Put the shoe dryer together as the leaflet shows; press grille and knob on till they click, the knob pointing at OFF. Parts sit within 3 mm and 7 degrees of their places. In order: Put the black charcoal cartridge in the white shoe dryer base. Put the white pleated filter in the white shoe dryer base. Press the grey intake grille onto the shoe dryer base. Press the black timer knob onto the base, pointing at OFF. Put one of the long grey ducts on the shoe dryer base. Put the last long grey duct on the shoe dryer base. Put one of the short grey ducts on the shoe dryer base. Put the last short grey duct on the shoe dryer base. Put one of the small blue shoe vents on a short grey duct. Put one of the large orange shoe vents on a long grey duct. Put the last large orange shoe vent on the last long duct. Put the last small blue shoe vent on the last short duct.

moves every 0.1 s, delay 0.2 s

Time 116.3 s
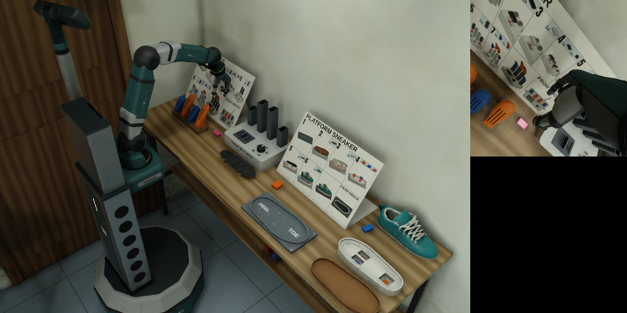C541 R474793706477595479568531567037t515511625i515583626m507543574e411705636

hold
hold
Rt500499500i500501500
Rt500495501i501506501m499501510
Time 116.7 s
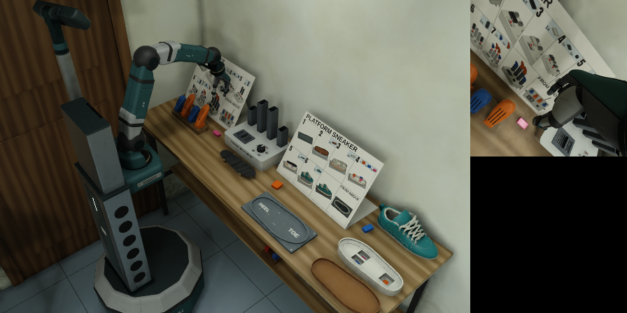C541 R474793707477595479568531567037t515511625i515583626m507543574e411705636

Rt500487500i503514500m498507529
Rt500482499i505518499m498534546
Rt500483498i505515498m498554538
Ri503508498m500550519
Rm500531503
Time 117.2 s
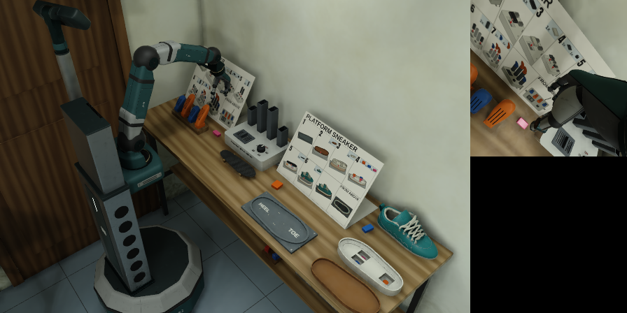C541 R474793707477595479568531567072t515495625i519601626m504563616e411705636

Rm500513499
hold
R496503503499501502500t500510501i500491500m500489500
R486509509496503506500t500516501i500490500m500488500
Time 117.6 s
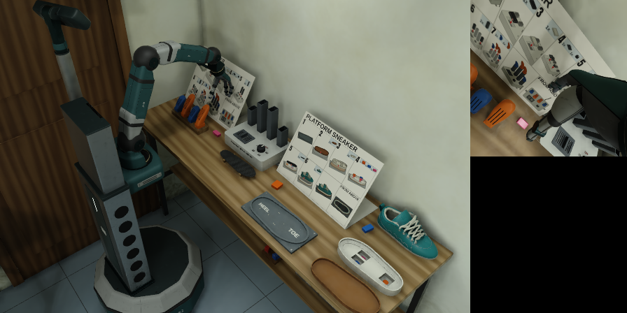C541 R474793707477595479568531567096t515488623i521602625m504605625e411705636

R475517517493504510500t500514501i500490500m500488500
R465523525491505512500t500511500i500491500m500488500
R459528530489505512500t500512500i500489500m500488500
R459530530489505511500t500505500i500490500m500490500
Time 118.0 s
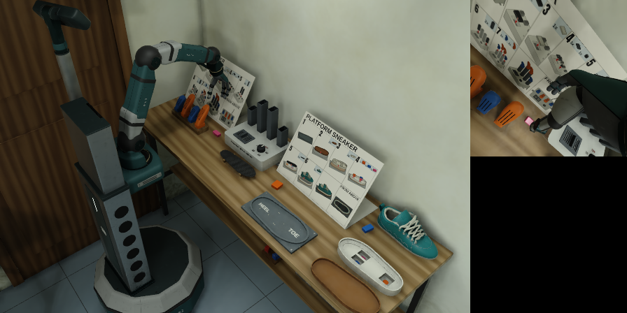C541 R466798711467591474567542561073t515504625i521591626m504592625e413709643

R465529523491503508500t500504500i500497500
R475525512494501504500t500499500m500499500
R485518503497500502500t500509499i500494499m500497499
R494509500t500502500i500498500m500499500
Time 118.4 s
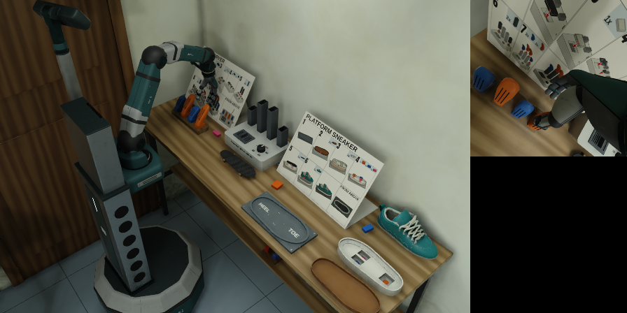C541 R450810721454581464563559551054t515511625i521581626m504580625e415716655

Rt500510499i500493499m500496499
Rt500498500i500502500m500501500
Ri500502500
hold
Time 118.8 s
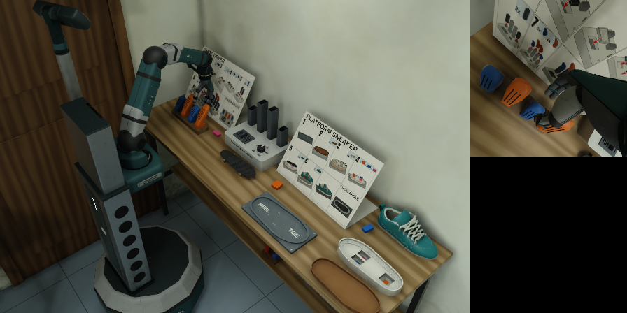C541 R448813722453580462562560549043t515518624i521576625m504578625e415716656

R499500499
R495507496
R491515492500501500500
R488521490
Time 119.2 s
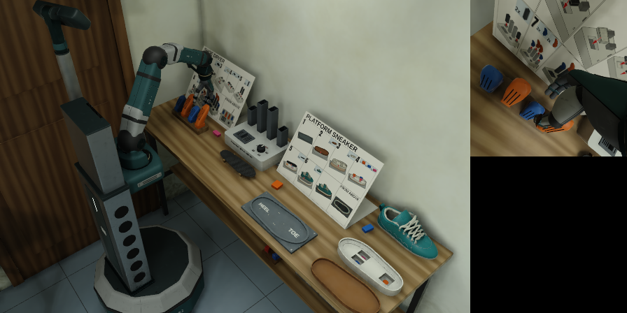C541 R448813721453580462562560550050t515514624i521579625m504580625e414716655

R487522490500500500500
R489518491
R492513493501499500500
R496507497
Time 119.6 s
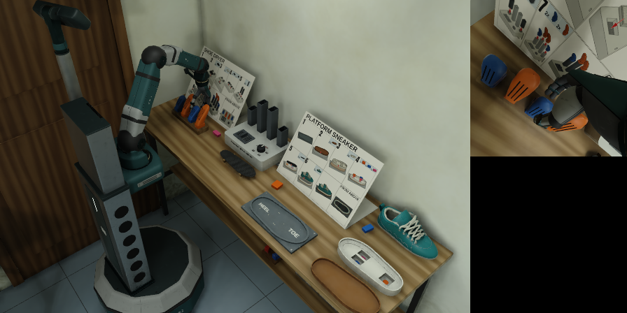C541 R443822717453580462563561549050t515514624i521579625m504580625e413715655

hold
R500500500500500500500
hold
hold
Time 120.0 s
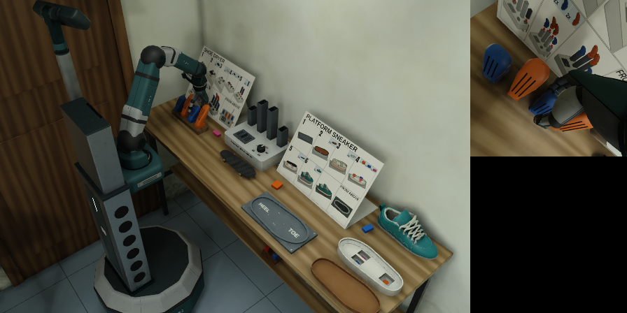C541 R441824716453580463562560550050t515514624i521579625m504580625e413715655

hold
Rt500505500i500495500m500496500
hold
Rt500505500i500495500m500495500
Rt500504500i500495500m500496500
Rt500504500i500495500m500496500
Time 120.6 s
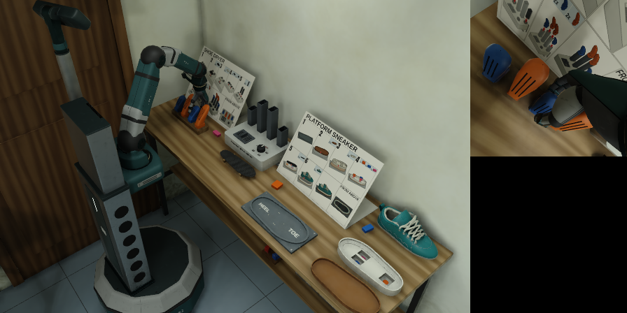C541 R441824716453580463562560550042t515518624i521575625m504576625e413715655

Rt500504500i500495500m500496500
Rt500504500i500495500m500496500
Rt500504500i500495500m500496500
Rt500504500i500494500m500496500
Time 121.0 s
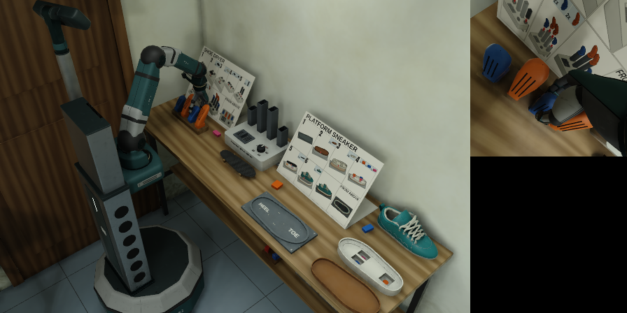C541 R441824716453580463562560550032t515523624i521569626m504571625e413715655

Rt500499500i500500499m500496500
Ri500500499m500496500
Rm500496501
Rt500507499i500496500m500500499
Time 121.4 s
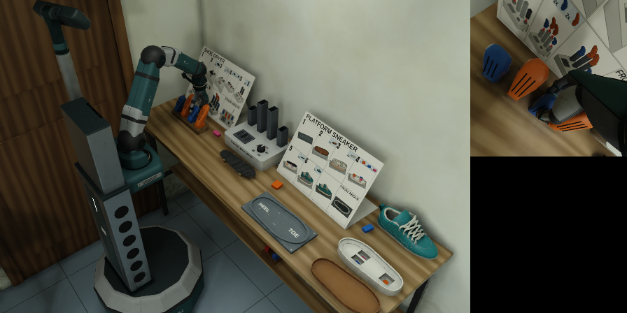C541 R441824716453580463562560550028t515523625i521567625m504566625e413715655

Rt501514498i500492499m500499499
Rt501518496i500489497m500497498
Rm500495498
R500494500t501516496i499488497m500494498
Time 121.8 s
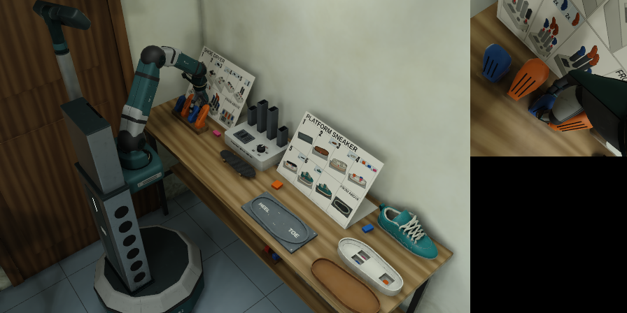C541 R441824716453580463562560550026t516525624i521566626m504566625e413715655

R500480500
R500465494500505500500
R502455483500516500500
R507455472500528500500
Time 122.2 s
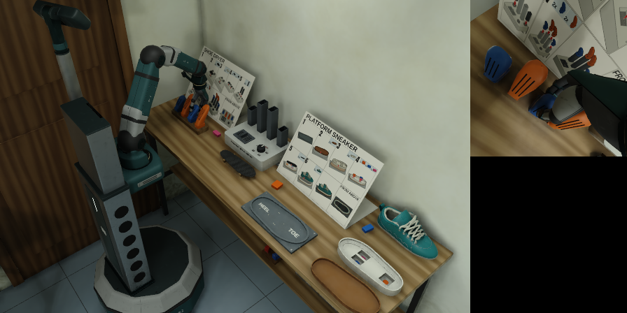C541 R441819716453580463563560550025t515526624i521566626m504566625e411712652

R514462463499538501500
R521471459499544501500
R526477457499546501500
R530480458500546500500
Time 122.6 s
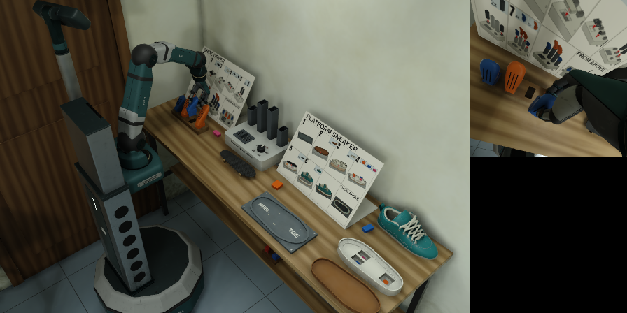C541 R445802705442580486578560519025t515526624i521565626m504565625e406704636

R533483459500546500500
R537485459500546500500
R539486460500546501500
R542486461500546501500
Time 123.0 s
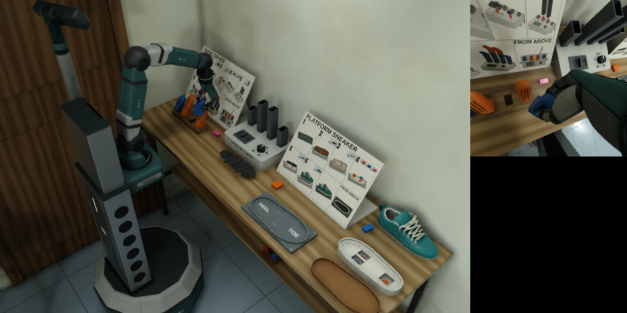C541 R457794689446580525573560467025t515526624i521565626m504565625e403701625

R545487462500546500500
R547488463500546500500
R549489465500545500500
R551490467500543501500
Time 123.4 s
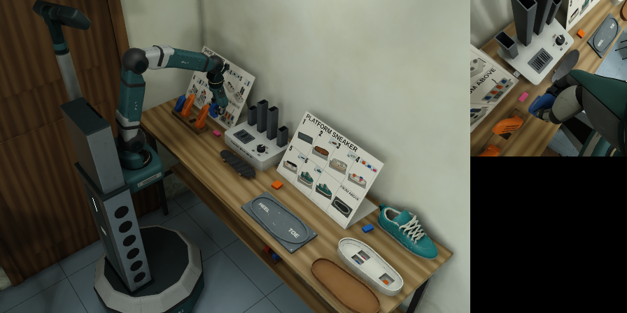C541 R476788675472580553538560430025t515526624i521565626m504565625e405701621

R553491469500541500500
R554492472500539500500
R555492474500538500500
R557494476500536500500
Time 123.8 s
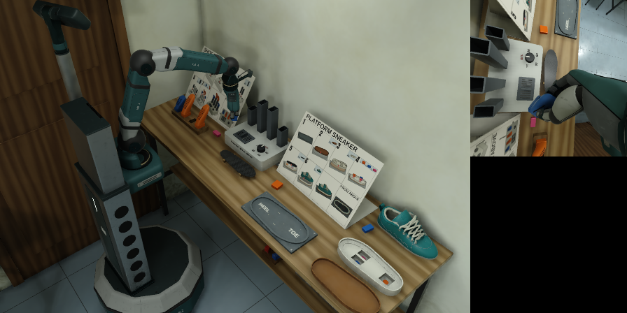C541 R498784662507580560491560421025t515526624i521565626m504565625e415704622

R558496479500534499500
R557498484500532499500
R556501489500528499500
R549505494500522500500
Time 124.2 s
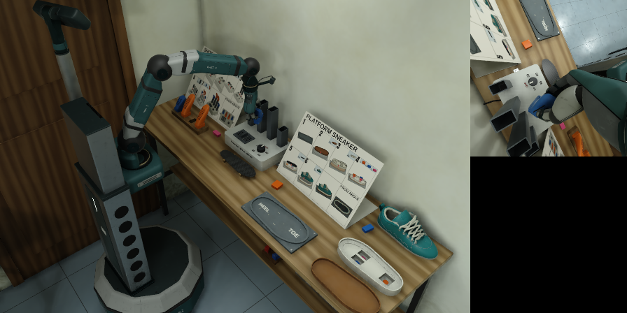C541 R523781652535580549454560435025t515526624i521565626m504565625e432712624

R537509500500514499500
R523509502500507499500
R510505502t501516496i500488496
hold
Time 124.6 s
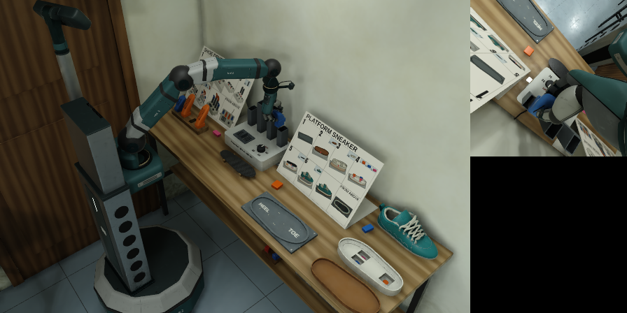C541 R541784650546580537437560450025t515526624i521565626m504565625e447724626

hold
R499499500500500499500
R500500500
hold
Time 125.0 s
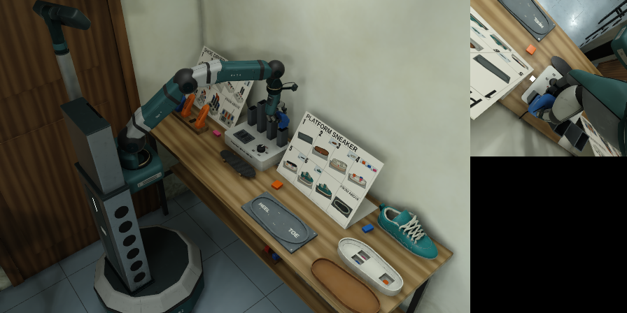C541 R543785650547580537437560451025t515526625i522565625m504565625e447725626

R499501500500501500500
R498503500500502499500
R498505501500503499500
R498505501500503499500
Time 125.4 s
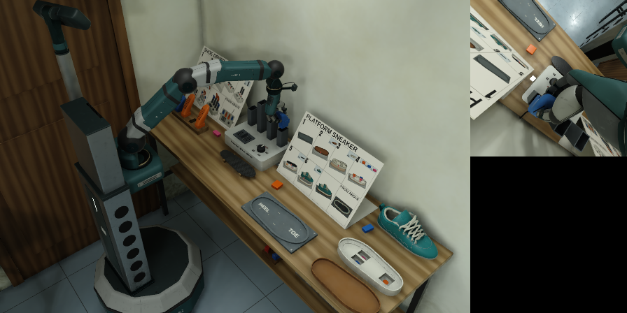C541 R543785650548580537437560451025t515526625i522565625m504565625e446724626

R499507500
R499507500
R500509500
R500509500
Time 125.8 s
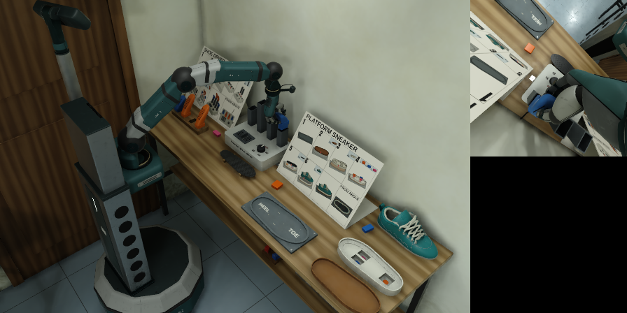C541 R542787650550579535436561454025t515526625i522565625m504565625e446723626

R500509500
R500509500
R500508500
hold
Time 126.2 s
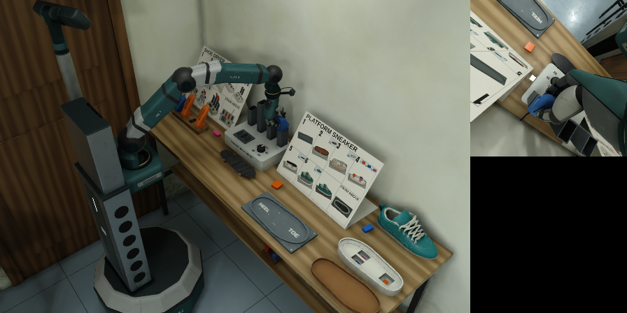C541 R542791650550579536436561454025t515526625i522565625m504565625e446724626

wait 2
R500500500t502513497i499490497m501496499
Rt501505499i500496499m500499500
Rt500499500i500501500m500501500
Rt500497500i500503500m500503500
Rt500496500i500505500m500505500
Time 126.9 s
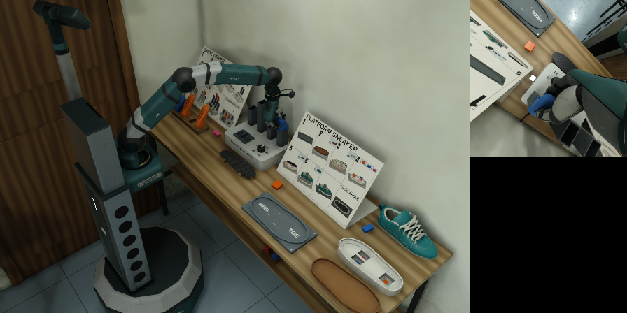C541 R542792650550579536436561454027t515524625i522566626m504566625e446724626

R500499500t500488500i500514500m500513500
R495491496500501500500t500491500i500512500m500511500
R489483492t500495500i499507500
R484478491500499500500
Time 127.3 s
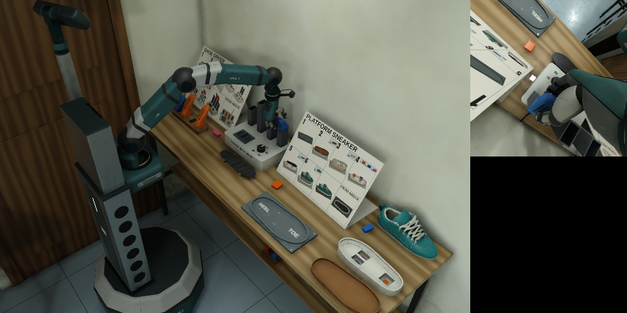C541 R541791649550579535436561454048t515515625i522578626m504577625e445723626

R482479494500495500500
R478486503500483500500
R474494514499470501500
R470501524499459501500
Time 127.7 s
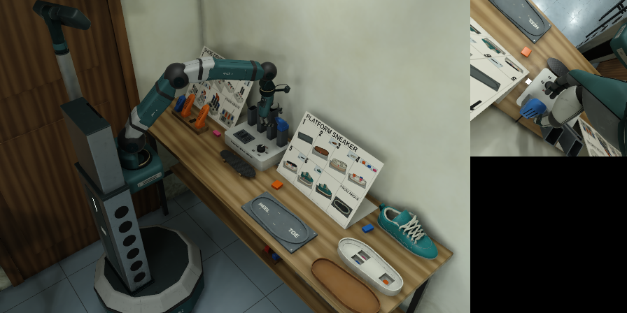C541 R534783648547579540441562448051t515514625i521580626m504579625e438716624

R469505530499454500500
R467507533499451500500
R467508534499451500500
R468509535499451500500
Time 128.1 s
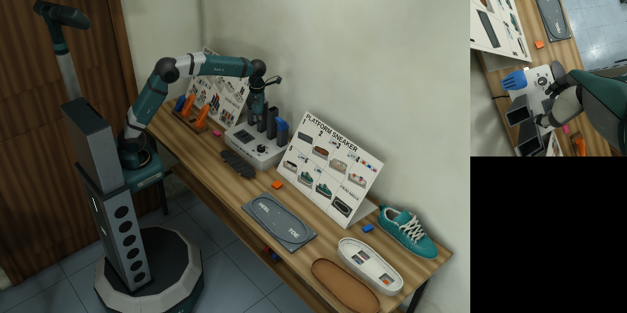C541 R520785660514579559483561422051t515514625i521580626m504579625e430711625

R468509536499451500500
R467509537499451500500
R466510538499451500500
R466511539499451500500
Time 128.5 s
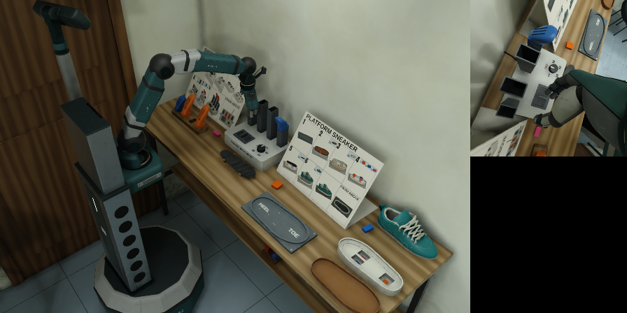C541 R504789675473580554538560430051t515514625i521580626m504579625e426710629

R466511540499451500500
R464511540499451500500
R463512541500451500500
R462513542500451500500
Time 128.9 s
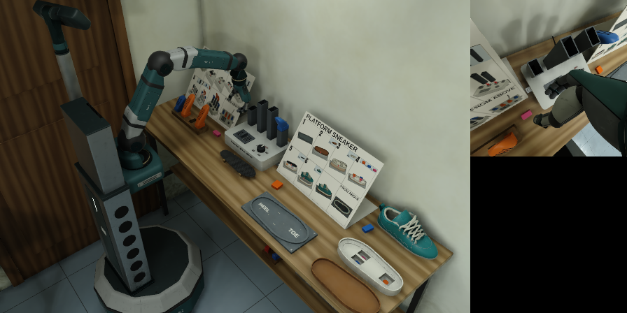C541 R489793690444580523574560471051t515514625i521580626m504579625e423710635

R461514542500452500500
R459515541500453500500
R459517538500456500500
R466517528500467500500
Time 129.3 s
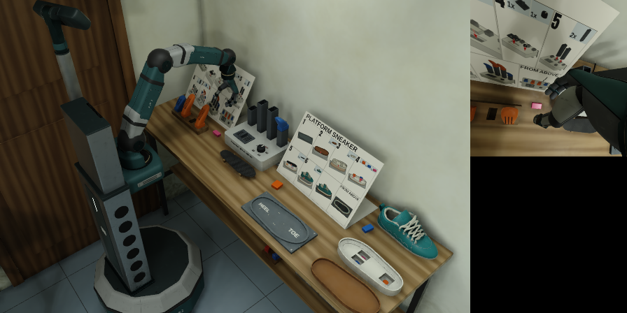C541 R472799705443580481576560525051t515514625i521580626m504579625e421713645

R475516517500479500500
R487510507500490500500
hold
hold
